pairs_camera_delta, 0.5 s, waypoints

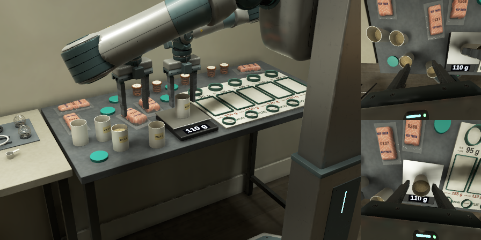R 7 -71 1560, 1 89 46, 88 -23 42, 76. L -153 -39 1417, 1 88 47, 78 -30 55, 76. Base. Camera 761, -1 -88 -47

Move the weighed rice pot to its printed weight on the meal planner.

R: position x=+0 y=+0 z=+0 grip=-36 | L: position x=+0 y=+0 z=+0 | base forward=+0 left=+0 turn_left=+0.0
